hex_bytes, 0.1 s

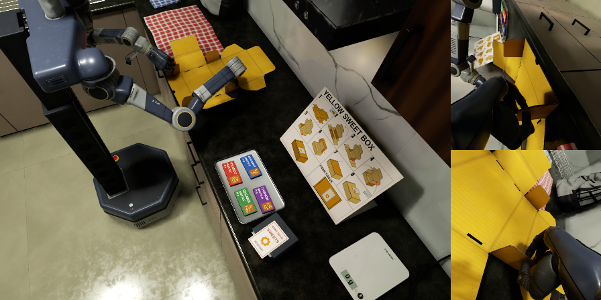R 45 1014 1035, 28 95 11, -37 0 93, 0, tips 18 36 105, 20 50 105, 6 45 72, -10 40 62, -21 40 56. L -259 1011 1127, 58 73 36, -53 0 85, 0, tips 18 -36 105, 19 -51 107, 6 -43 71, -10 -40 63, -21 -39 57. Base. Camera 1067, 0 84 54, 100 0 0

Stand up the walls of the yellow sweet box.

82080C7D87FB737804FFF8008008008008008008008008008037FE7EA8008008007DE7E88108068D680AFFF8067F17F48078197F18008008008008027F380A7F97EB800800800
